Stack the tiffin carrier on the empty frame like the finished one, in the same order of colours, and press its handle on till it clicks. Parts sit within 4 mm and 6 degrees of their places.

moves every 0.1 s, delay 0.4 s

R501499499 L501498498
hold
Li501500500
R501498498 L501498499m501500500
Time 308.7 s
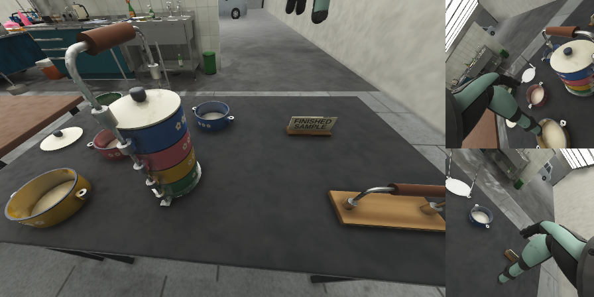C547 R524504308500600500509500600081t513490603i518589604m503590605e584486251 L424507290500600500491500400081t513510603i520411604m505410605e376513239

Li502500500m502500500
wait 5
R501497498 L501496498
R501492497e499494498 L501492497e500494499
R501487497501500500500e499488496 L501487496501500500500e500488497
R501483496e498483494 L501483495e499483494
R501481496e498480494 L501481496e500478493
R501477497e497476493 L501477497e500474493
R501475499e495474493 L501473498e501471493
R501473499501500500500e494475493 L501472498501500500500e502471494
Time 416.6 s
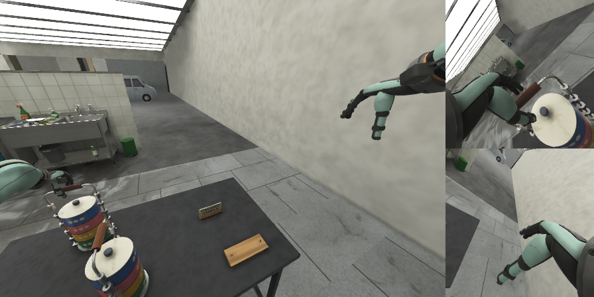C526 R580525334501598521502479598081t513490603i518589604m503590605e623532262 L348598364491598519543521412051t513493604i520429605m506429605e371569261

L518490461
L512492471
L508495482499500500500
L504497491
hold
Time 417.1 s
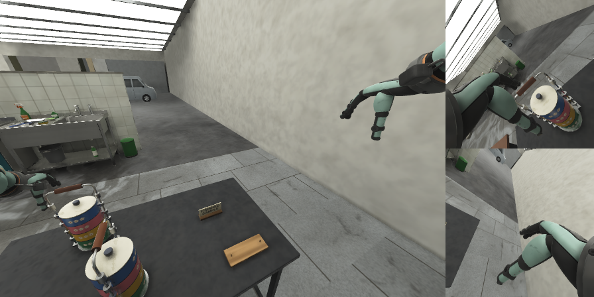C526 R580525334500598521502479598081t513490603i518589604m503590605e623533263 L358587344491598520543522412081t512510603i520412605m506411605e366562242

hold
hold
hold
hold
L500499499
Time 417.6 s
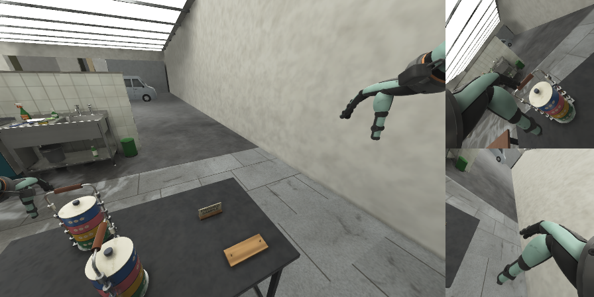C526 R580525334500598521502479598081t513490603i518589604m503590605e623533263 L362585335491598519543521412081t512511603i520411604m506410605e366565235

hold
L501499499
hold
hold
hold
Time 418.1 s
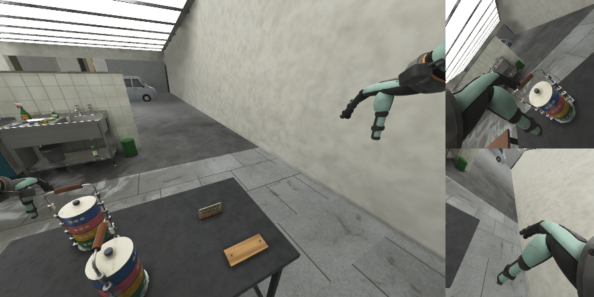C526 R580525334500598521502479598081t513490603i518589604m503590605e623533263 L362585335491598519543521412081t512511603i520411604m506410605e366565235

done
